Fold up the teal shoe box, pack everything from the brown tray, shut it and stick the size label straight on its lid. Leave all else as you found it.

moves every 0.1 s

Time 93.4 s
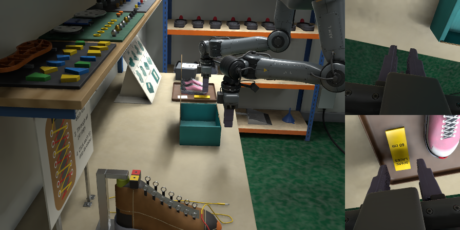C524 R545676708500600500509500600047e618599666 L553654565500600500503500600019e631595535

R499532499500500500500
R500519501
hold
hold
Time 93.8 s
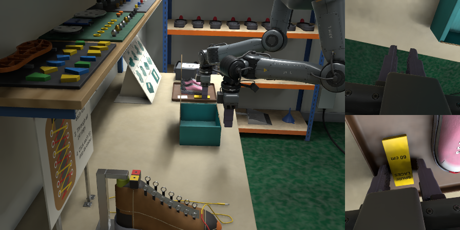C524 R545685708500600499509501600047e614599663 L553654565500600500503500600019e631595535

hold
R501500500500500500460
R500500500500500500460
R500500500500500500460
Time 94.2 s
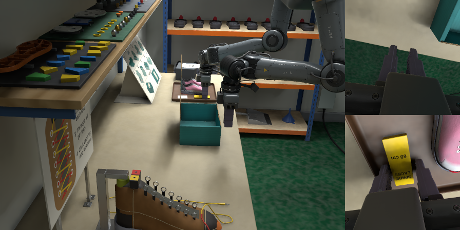C524 R545685708500600499509501600035e614599663 L553654565500600500503500600019e631595535

R500500500500500500460
R500500500500500500469
hold
hold
Re507501505
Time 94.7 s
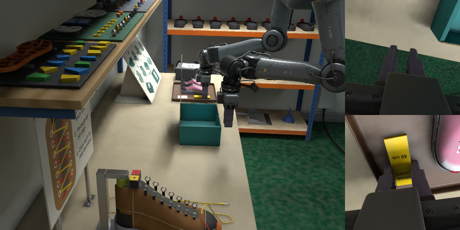C524 R545685708500600499509501600029e614599663 L553654565500600500503500600019e631595535

Re513502511
Re514502512
Re513502512
Re511502511
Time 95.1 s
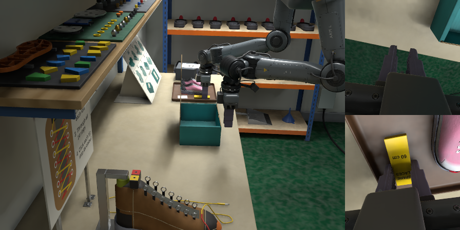C524 R545685708500600500509500600028e620600669 L553654565500600500503500600019e631595535

R500499500e510501511
R501484500e513501509
R500463500
R500452497
